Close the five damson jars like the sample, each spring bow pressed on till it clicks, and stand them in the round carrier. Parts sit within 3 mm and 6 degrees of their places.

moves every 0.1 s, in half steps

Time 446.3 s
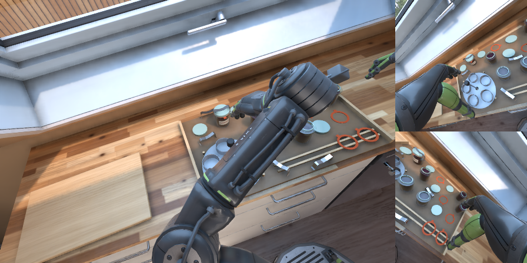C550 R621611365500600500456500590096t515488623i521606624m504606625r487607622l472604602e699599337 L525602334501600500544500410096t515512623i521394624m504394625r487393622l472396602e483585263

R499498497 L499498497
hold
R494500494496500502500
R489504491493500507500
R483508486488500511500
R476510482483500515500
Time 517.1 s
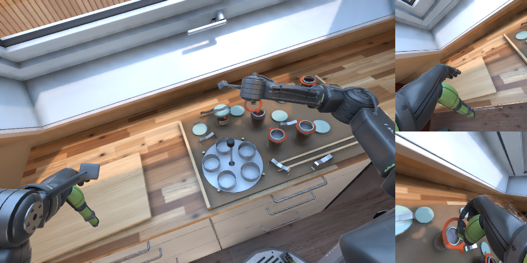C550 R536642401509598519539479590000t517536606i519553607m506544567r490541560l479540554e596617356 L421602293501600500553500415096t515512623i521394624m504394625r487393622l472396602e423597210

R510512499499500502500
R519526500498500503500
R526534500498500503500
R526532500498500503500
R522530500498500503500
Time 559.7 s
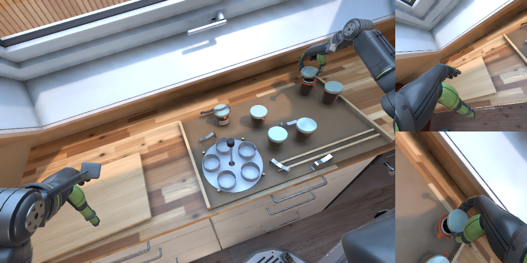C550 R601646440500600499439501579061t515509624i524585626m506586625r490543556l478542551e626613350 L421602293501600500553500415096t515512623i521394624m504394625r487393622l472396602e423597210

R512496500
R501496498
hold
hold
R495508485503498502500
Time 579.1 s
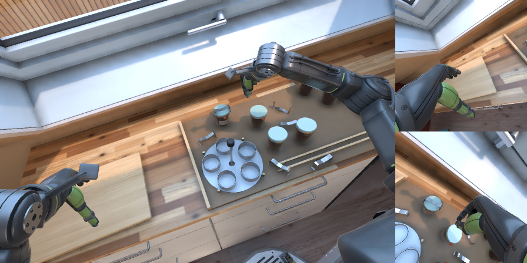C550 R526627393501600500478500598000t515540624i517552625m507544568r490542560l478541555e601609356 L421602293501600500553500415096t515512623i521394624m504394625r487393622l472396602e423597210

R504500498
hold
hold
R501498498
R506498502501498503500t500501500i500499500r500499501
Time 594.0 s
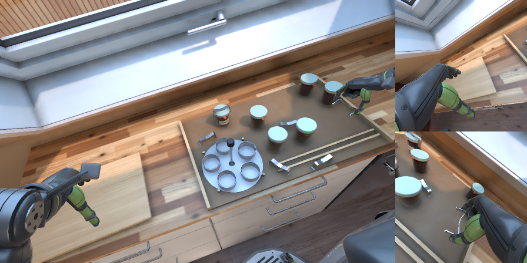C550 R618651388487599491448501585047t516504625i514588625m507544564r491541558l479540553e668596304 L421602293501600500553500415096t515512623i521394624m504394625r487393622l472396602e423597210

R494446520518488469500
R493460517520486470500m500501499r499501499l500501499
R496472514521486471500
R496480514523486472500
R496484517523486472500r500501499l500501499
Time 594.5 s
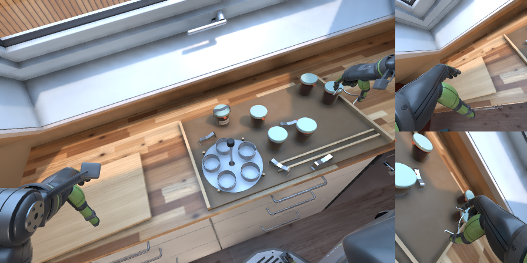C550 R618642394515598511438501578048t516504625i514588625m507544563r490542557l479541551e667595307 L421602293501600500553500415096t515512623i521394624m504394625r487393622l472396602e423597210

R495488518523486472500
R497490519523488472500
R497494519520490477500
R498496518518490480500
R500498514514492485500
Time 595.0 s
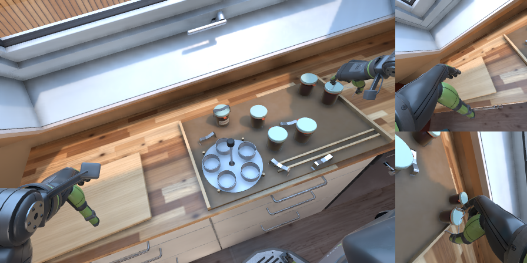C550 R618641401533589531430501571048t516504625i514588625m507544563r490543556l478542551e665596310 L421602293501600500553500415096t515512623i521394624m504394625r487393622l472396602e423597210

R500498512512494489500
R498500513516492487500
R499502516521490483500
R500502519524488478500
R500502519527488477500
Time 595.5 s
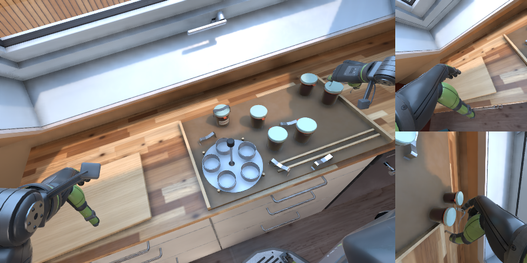C550 R618641407543576549424501565048t516504625i514588625m507544563r490543556l478542551e665597311 L421602293501600500553500415096t515512623i521394624m504394625r487393622l472396602e423597210

R499504516527488477500
R502504516529486478500
R500506522528486480500
R501508527524490482500
R500516526519492486500
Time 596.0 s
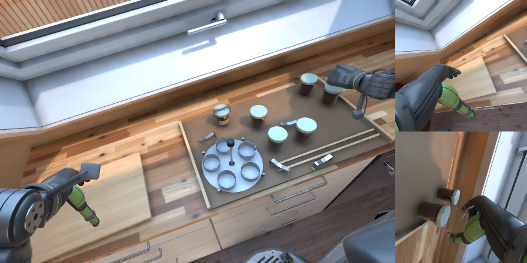C550 R618643414548553570418501557048t516504625i514588625m507544563r490543556l478542551e665598312 L421602293501600500553500415096t515512623i521394624m504394625r487393622l472396602e423597210

R501518517514494490500
R500510507508496496500
R500502500
R501498498
hold
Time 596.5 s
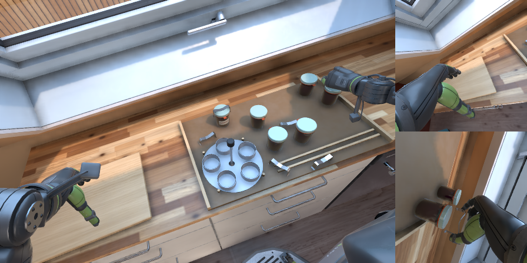C550 R618645416548548573416501555048t516504625i514588625m507544563r490543556l478542551e664600313 L421602293501600500553500415096t515512623i521394624m504394625r487393622l472396602e423597210

R499498497501500498500
R499502497508500496500
R501508498513500492500
R501512498517500489500
R501516496517500489500
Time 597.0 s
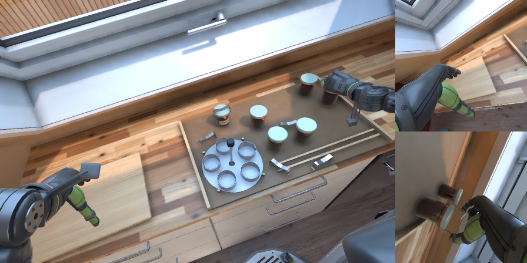C550 R618647416551538577416501555048t516504625i514588625m507544563r490543556l478542551e664602314 L421602293501600500553500415096t515512623i521394624m504394625r487393622l472396602e423597210

R499522494
R499528497504500498500
R501528498
R501522498
R499512497
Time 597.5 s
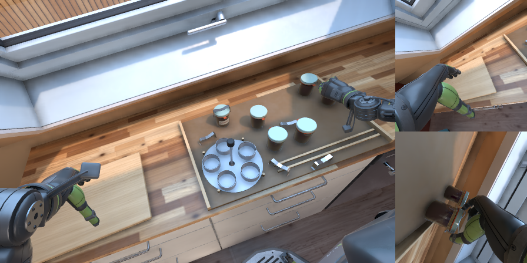C550 R618654416552534579416501555048t515504625i514588625m507544563r490543556l478542551e663604316 L421602293501600500553500415096t515512623i521394624m504394625r487393622l472396602e423597210

R499504497t500534496
hold
hold
Rt502526498i503474498
R501498498t501509500i501491500
Rt500499500i500501500
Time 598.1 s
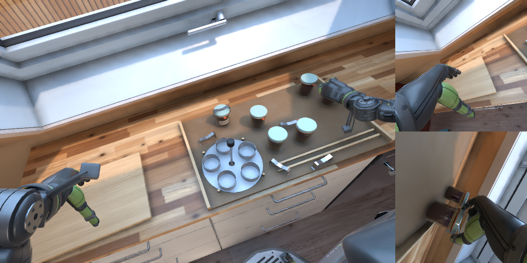C550 R618654416552534579416501555049t514503624i514589625m507544563r490543556l478542551e663604316 L421602293501600500553500415096t515512623i521394624m504394625r487393622l472396602e423597210

R501498498t501497500i500503500
Rt500495500i500505500
R501496498t501491500i500510500m500499505r500500503l500498503
Rt501494500i501509500m500500506r500499504l500499503
Ri501504500m500501507r500498507l501498506
Rm500500506r500499504l500499503
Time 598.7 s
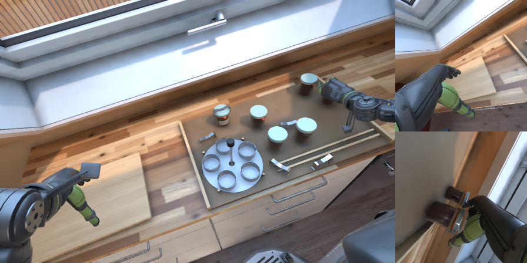C550 R618654416552534578416501555063t515494624i515600625m507544569r490541560l478541554e663604316 L421602293501600500553500415096t515512623i521394624m504394625r487393622l472396602e423597210

Rm500499505r500500504
R499496497499500502500r500500502l500500502
R501494498491500506500r500500502
R503492499481500511500r500500502
R504492501472500517500m500500501r500500502l500500502
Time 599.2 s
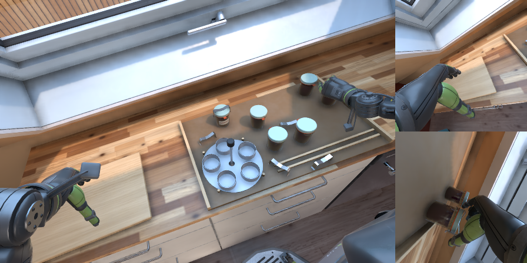C550 R618654416550542576416501555062t515494624i515599625m507543574r490541565l478540558e663603316 L421602293501600500553500415096t515512623i521394624m504394625r487393622l472396602e423597210

R503492502467500521500
R503490502465500525500r500499501
R505490503464502526500l501499501
R505490503462502525500
R502494504462500525500
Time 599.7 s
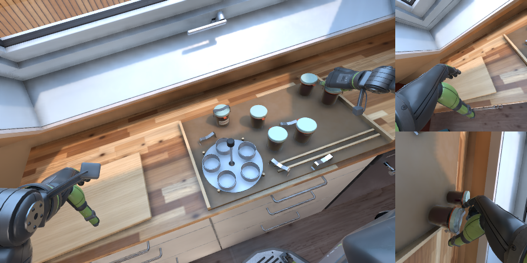C550 R619653417538574556417501555062t515494624i515599625m507543574r490540566l479539560e663601316 L421602293501600500553500415096t515512623i521394624m504394625r487393622l472396602e423597210

R502494504461500527500
R505494503460500529500
R505494503458500527500
R502496504458500527500
R501498503461500527500
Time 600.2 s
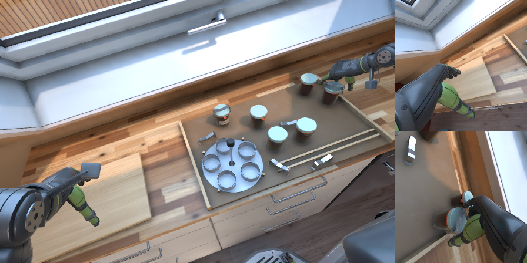C550 R619653417516596523416501555062t515494624i515599625m507543574r490540566l479539560e657611325 L421602293501600500553500415096t515512623i521394624m504394625r487393622l472396602e423597210

R503498502466500523500
R504498501472500517500
R503498499477500513500
R501496498485500509500
hold
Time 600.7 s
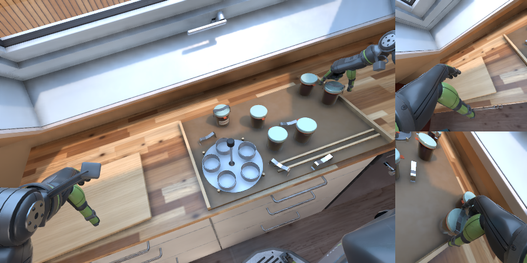C550 R619653418500600499416500554062t515494624i515599625m507543574r490540566l479539560e648618335 L421602293501600500553500415096t515512623i521394624m504394625r487393622l472396602e423597210

hold
hold
hold
Rt500509500i500492500
Rt500512500i500488500
Rt500511500i500489500
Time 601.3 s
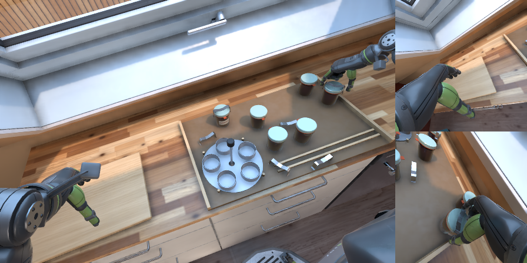C550 R620653418500600499416500554051t515501625i515592626m507543574r490540566l479539560e648618335 L421602293501600500553500415096t515512623i521394624m504394625r487393622l472396602e423597210

Rt500502500i500498500l500500499
Rt500513501i500487501m500500497r500500498l500500498
Rt501526500i501475500r500500497l500500497
Rt501531498i502469498m500500497r500500497l501500497
R499498497t502532496i503468496m500500497r500500497
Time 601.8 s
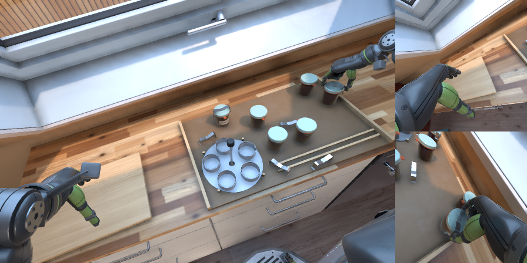C550 R619653418500600499416500554047t515504625i515590626m507543571r490540563l479539557e648618335 L421602293501600500553500415096t515512623i521394624m504394625r487393622l472396602e423597210

R498502496m500500497r500500497l501501497
R498510496m500500497r500500497
R499520497m500500497r500500497l500500498
R499528497m500500497r500500497l500500498
R501534498
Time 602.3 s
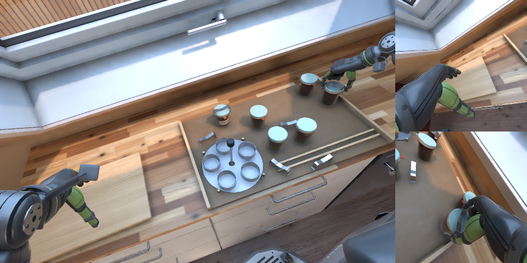C550 R619654417499600501416499555047t514504624i515589625m507543566r491540559l479540553e648618334 L421602293501600500553500415096t515512623i521394624m504394625r487393622l472396602e423597210

Rm500500497r500501498l500501498
R501526498
R501512498
R501496498i503469497m500501498r499501499l500501499
R501484498
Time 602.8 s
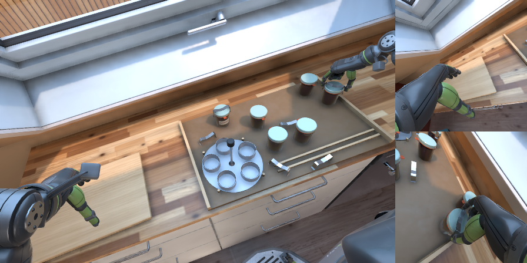C550 R619653418500600499416501554047t514504624i515589626m507544563r490541557l479541552e648618335 L421602293501600500553500415096t515512623i521394624m504394625r487393622l472396602e423597210

R499474497
Rt502532497m500501500r500501499
R499482494
hold
hold
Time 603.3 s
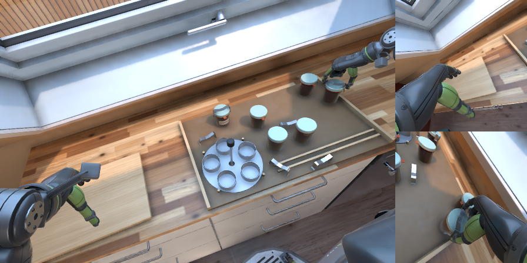C550 R619650418500600499416500554048t514504625i516589626m507545563r490542556l478541551e648618335 L421602293501600500553500415096t515512623i521394624m504394625r487393622l472396602e423597210

Rr500501499l500501500
hold
R498494496
hold
hold
